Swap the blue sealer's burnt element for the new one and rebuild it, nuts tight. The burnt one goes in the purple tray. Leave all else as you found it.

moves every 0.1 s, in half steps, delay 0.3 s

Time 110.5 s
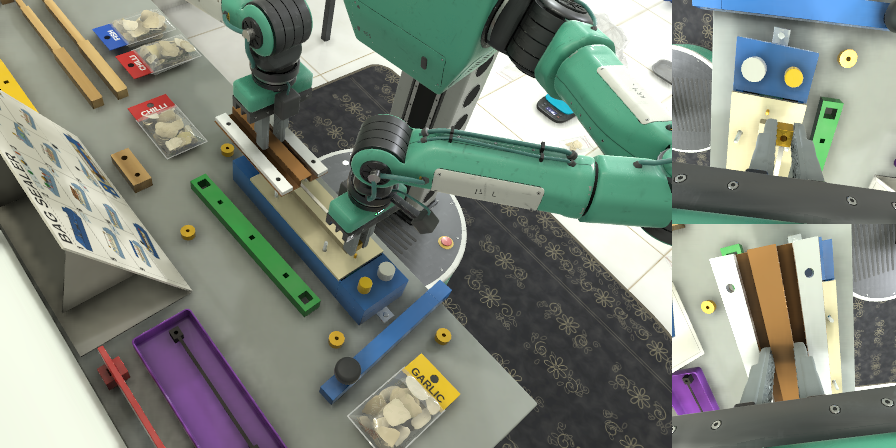C553 R499662412500600500578500562021e441625484 L537682379500600499422500437015e627616359

hold
hold
hold
L500514503
L500526503501500501500
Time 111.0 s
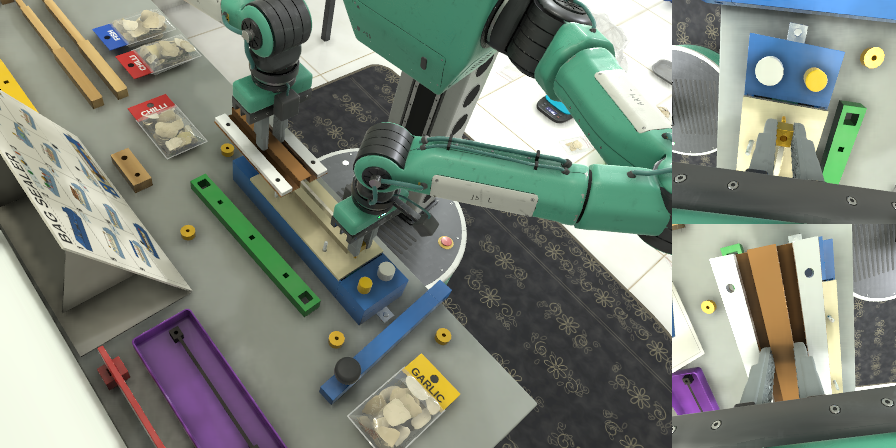C553 R499662412500600500578500563021e441625484 L538687381500600500422500437015e627618359

L500526503
L500518503
L500514503
L500512503
L500512503
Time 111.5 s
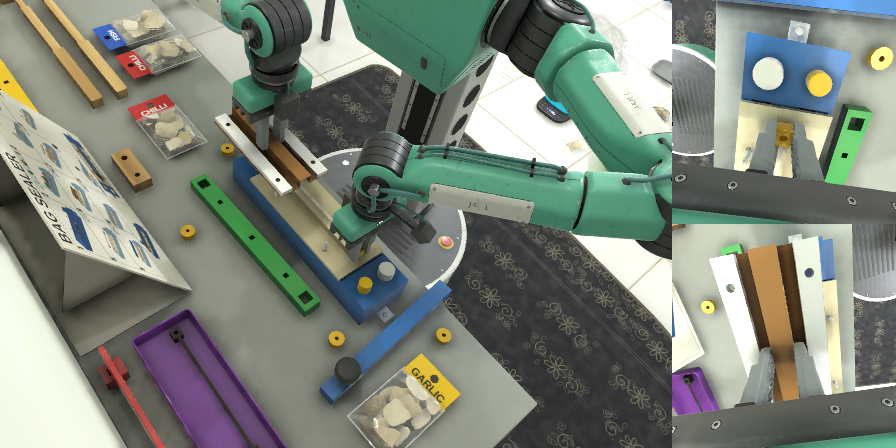C553 R498662412500600500578500562021e441625484 L538691381500600501422500437015e627620359

L500512503e494494500
hold
hold
hold
L500502503499500501519
